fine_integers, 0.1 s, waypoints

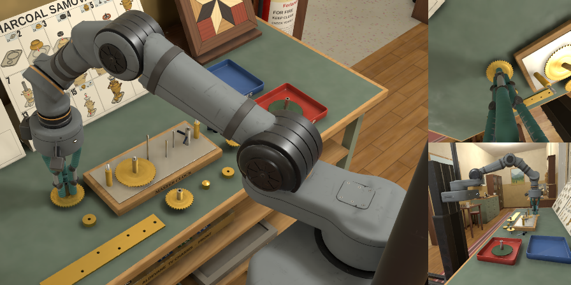R 655 173 33, 0 0 -100, 14 -99 0, 11. Base. Camera -181 618 1017, 50 -54 -67, -70 -71 5
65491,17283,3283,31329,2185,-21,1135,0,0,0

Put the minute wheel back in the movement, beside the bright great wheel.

65495,17276,3635,31366,2076,30,721,51,0,-1
